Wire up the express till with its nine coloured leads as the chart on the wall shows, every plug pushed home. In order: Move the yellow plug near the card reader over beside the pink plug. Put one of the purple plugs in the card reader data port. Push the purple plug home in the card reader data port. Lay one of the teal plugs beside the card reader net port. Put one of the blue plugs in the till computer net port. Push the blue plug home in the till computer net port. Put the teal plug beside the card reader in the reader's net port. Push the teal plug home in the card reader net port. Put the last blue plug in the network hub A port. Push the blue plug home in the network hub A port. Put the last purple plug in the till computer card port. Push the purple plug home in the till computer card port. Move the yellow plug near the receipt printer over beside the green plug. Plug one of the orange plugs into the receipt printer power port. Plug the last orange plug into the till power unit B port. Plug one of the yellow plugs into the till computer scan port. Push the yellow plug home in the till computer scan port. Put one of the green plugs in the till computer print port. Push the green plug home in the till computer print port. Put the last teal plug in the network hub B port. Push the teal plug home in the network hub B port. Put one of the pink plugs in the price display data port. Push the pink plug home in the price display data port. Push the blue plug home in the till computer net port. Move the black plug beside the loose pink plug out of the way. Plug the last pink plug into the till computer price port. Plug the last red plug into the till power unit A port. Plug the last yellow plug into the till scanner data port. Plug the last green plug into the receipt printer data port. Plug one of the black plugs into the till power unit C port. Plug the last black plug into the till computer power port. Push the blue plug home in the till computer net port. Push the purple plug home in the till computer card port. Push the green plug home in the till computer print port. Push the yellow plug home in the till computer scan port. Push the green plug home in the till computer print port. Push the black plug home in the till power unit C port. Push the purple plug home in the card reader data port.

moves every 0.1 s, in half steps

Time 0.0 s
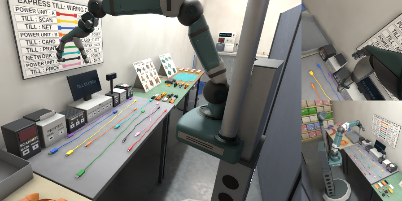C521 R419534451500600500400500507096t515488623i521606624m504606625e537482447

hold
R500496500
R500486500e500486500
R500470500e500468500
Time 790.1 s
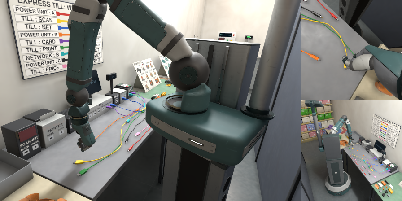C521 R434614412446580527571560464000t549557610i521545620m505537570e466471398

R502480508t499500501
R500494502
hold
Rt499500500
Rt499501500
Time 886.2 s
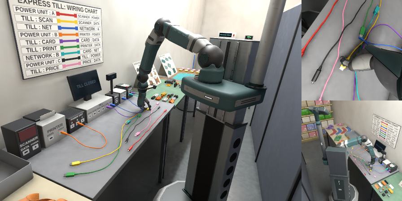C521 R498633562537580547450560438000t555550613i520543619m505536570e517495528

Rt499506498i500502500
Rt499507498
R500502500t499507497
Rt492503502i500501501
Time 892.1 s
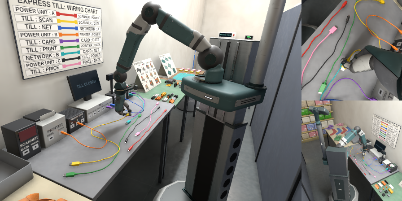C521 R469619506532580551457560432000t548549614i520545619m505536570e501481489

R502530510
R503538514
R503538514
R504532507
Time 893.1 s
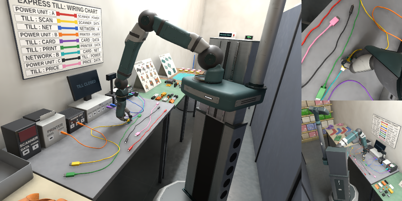C521 R470630509532580551457560432000t548549614i520545619m505536570e497490493

R500506500
R500506500
R500508500t495502500i500501500
R500510500
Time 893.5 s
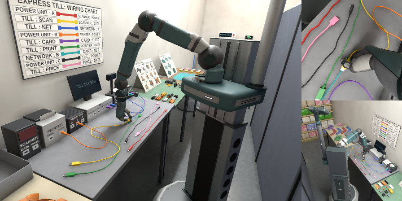C521 R470630509532580551457560432000t549548615i520543618m505536570e497491493

R500510502t497502500i500502501
R500510502
R502512501
hold
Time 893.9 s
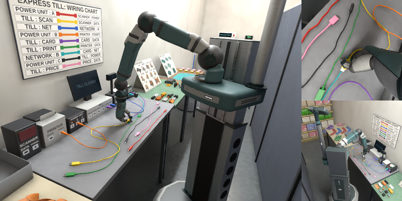C521 R470631509532580551458560432000t550547614i520542617m505536570e496492493

hold
hold
R502500501
R502492501
R502488501
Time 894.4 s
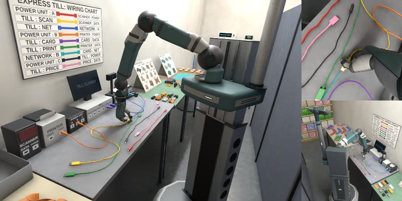C521 R470631509532580551457560432000t550548614i520544618m505536570e497491493

R502484500i500499500
Ri500497498
Ri500496498
R498500500
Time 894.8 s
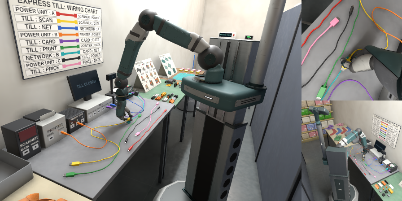C521 R470629509532580551457560432000t550548614i520545619m505536570e497489493

hold
hold
hold
Rt495502501
hold
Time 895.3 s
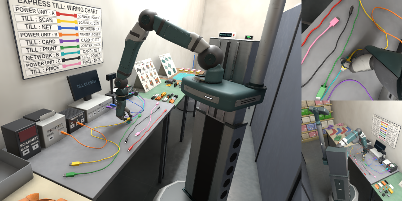C521 R470629509532580551457560432000t550548615i520544619m505536570e497489493

hold
hold
Rt496502500
hold
hold
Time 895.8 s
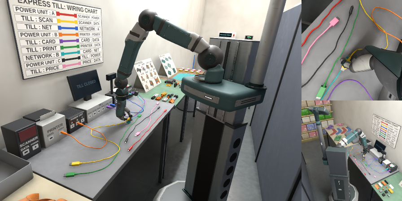C521 R470629509532580551457560432000t549548615i520544619m505536570e497489493

hold
hold
R493482496500488500500
R484466494500472500500
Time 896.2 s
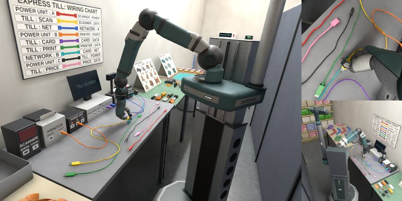C521 R469626508529580553462560430000t549548615i520544619m505536570e498488492

R475464492500462500500
R470472489500456500500
R465482490500452500500
R465490490500452498500
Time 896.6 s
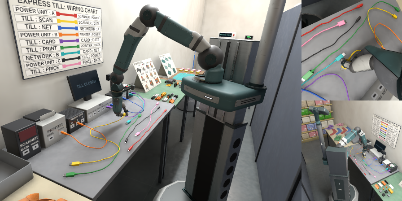C521 R461621507510580559487560421000t549548615i520544619m505536570e499485489

R465494490500452500500
R465494492500452500500
R465494492500452500500
R463492493500452500500
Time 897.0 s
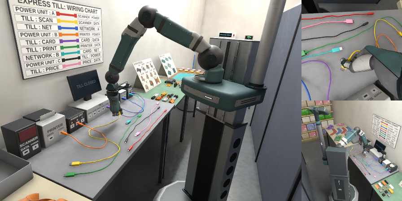C521 R453620505488580559516560422000t549548615i520544619m505536570e497486486

R463494493500452500500
R464494495500452500500
R460496496500452500500
R456498497500452500500
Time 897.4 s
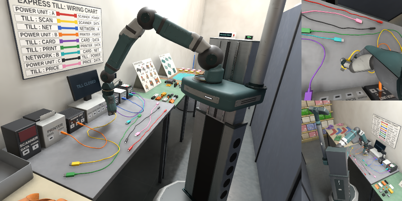C521 R445619504471580552539560430000t549548615i520544619m505536570e496488485

R452500500500452502500
R451500500500452502500
R451500502500454500500
R455504501500458500500
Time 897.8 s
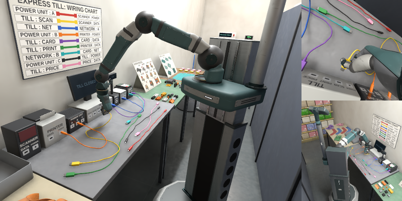C521 R432619503453580537563560451000t549548615i520544619m505536570e494492484

R460514504500468500500
R467524506500478500500
R475530506
R483528506
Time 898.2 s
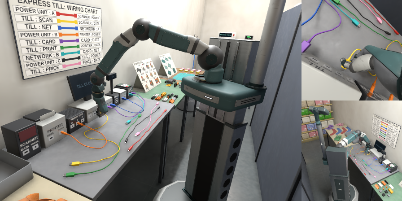C521 R425624504448580530569560460000t549548615i520544619m505536570e491500485

R491518504500500502500
hold
hold
hold
hold
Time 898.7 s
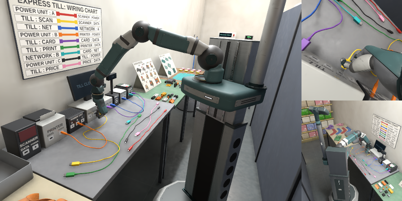C521 R425626505448580530569560460000t549548615i520544619m505536570e490502485

R500500500500498500500
hold
hold
Ri500498498
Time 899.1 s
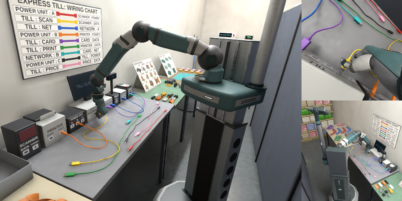C521 R425626505447580530569560461000t549548615i520544619m505536570e490502485

Ri500497498
hold
Ri500495497
hold
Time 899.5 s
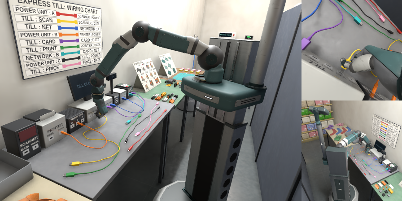C521 R425626505447580530569560461000t549548615i520543617m505536570e490502485

Ri500494496
hold
hold
hold
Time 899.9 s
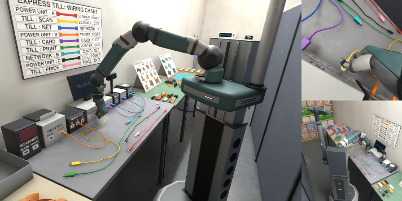C521 R425626505447580530569560461000t551546615i520539615m505536570e490502485

Rt498501500i500502501
Rt500501500i500502502
hold
Rt499500500
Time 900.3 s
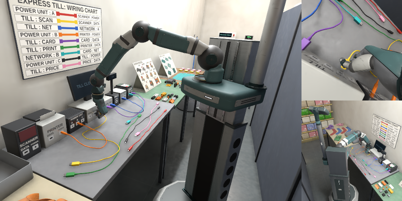C521 R425626505447580530569560461000t552547615i520541617m505536570e490502485

Ri501501501
hold
Ri500500501
hold
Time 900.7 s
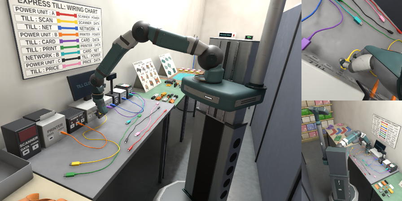C521 R425626505447580530569560461000t552545615i521542618m505536570e490502485

hold
hold
Rt494501501i500500499
Rt495501501
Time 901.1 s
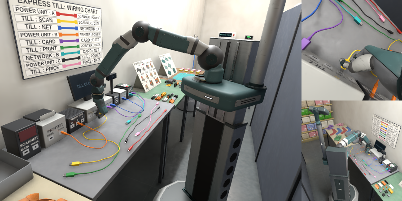C521 R425626505447580530569560461000t551545615i520542618m505536570e490502485

Ri500501500
Ri500500499
Ri500499498
Ri500497498
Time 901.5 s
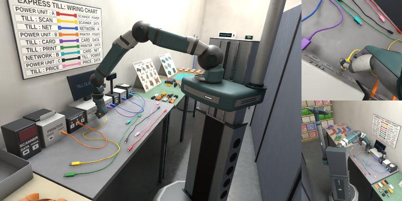C521 R425626505447580530569560461000t550546615i520542617m505536570e490502485

hold
hold
hold
R497500497500508498500
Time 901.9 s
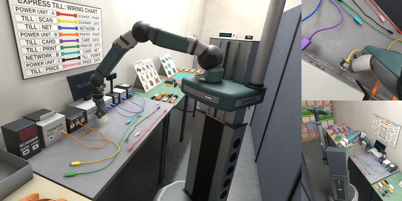C521 R425626505448580530569560460000t551545615i520540616m505536570e490502485

R493502496500516498500
R489502499500514500500
R490500502
hold
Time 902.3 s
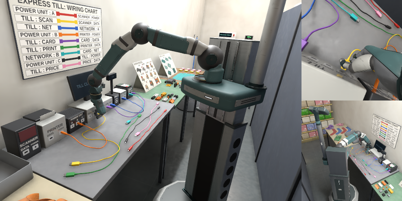C521 R423626505451580534566560455000t551545615i520541616m505536570e490504485

R498500500
R498500500
R498500500
hold
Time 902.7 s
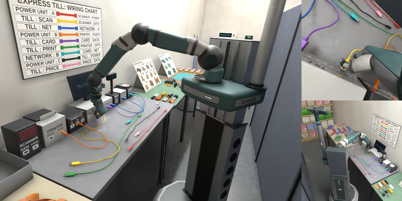C521 R423626505451580534566560455000t551545615i520541616m505536570e490505485

R498502500
R499500502
hold
R496498501
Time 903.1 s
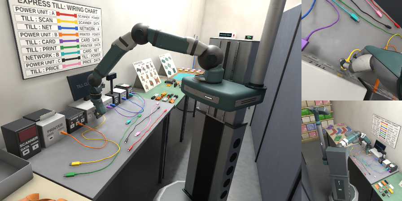C521 R423626505451580534566560455000t551545615i520541616m505536570e490505485

hold
hold
R498502500
hold
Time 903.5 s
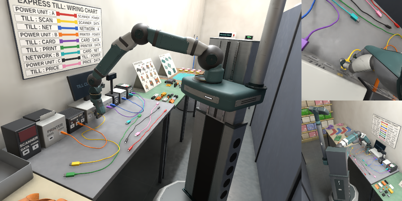C521 R422626505451580534566560455000t551545615i520541616m505536570e489505485

hold
hold
Ri500500501
hold
hold
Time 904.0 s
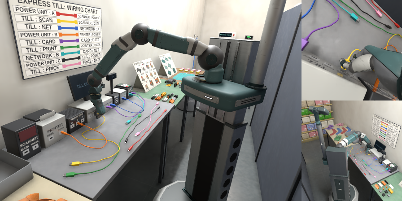C521 R422626505451580534566560455000t551545615i520541617m505536570e489505485

Ri499500501
Rt488501503i499500500
hold
Ri500499498
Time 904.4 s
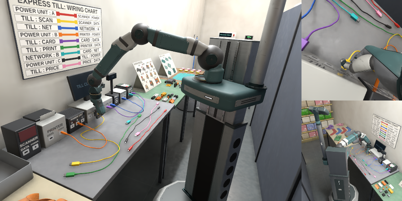C521 R422626505451580534566560455000t548546615i519542618m505536570e489505485

R498500500t491500502i501499497
hold
Ri501497497
hold
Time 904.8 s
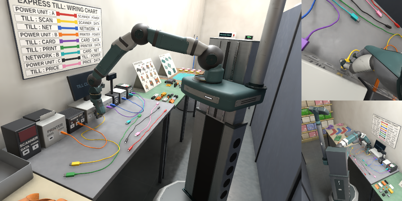C521 R422626505451580534566560455000t551542615i522542616m505536571e489505485

hold
Ri499498501
Ri498496500
Ri498496500
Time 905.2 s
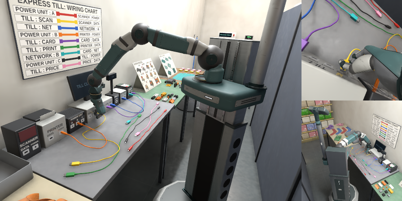C521 R423626505451580534566560455000t551541616i520538615m505536571e489505485

Ri500499501
Ri501504503
Ri504509505
hold
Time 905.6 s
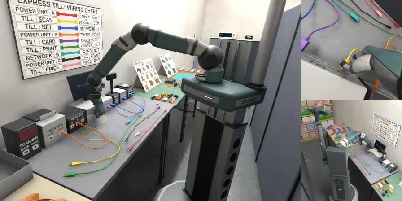C521 R422626505451580534566560455000t550543616i520538616m505536571e490505485

R496502499
R495502497
hold
R496502501
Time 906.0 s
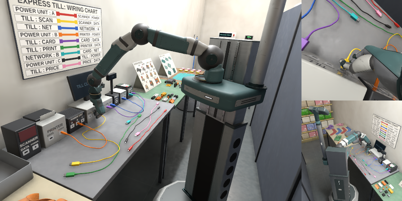C521 R422626505451580534566560455000t551544615i521540617m505536571e489505485

R497502503
R497502503
hold
hold
R494502500
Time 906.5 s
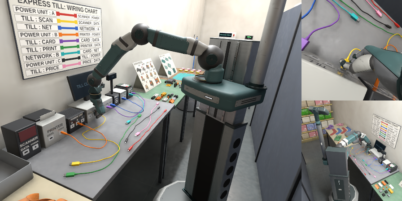C521 R422626505451580534566560455000t550544615i521540617m505536571e489505485

R492502500500500500500
hold
R493502504
hold
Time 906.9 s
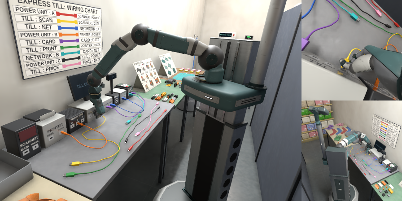C521 R422626505451580534566560454000t551544615i521540617m505536571e489506485

hold
Ri500501500
hold
Ri500502500
Ri500503501
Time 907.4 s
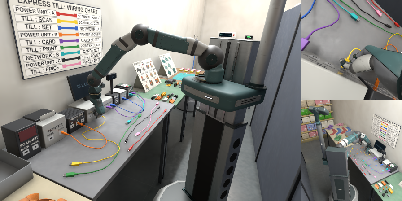C521 R422626505451580534566560454000t550545615i520540616m505536571e489506485

Ri500504502
Ri500504503
hold
hold
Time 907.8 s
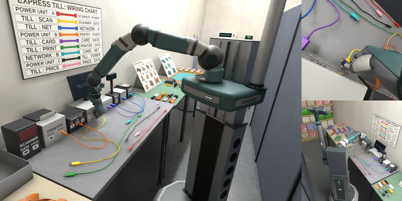C521 R422626505451580534566560455000t549547615i520541616m505536571e489506485

R496502501
R502502500
R509502496
R517502494
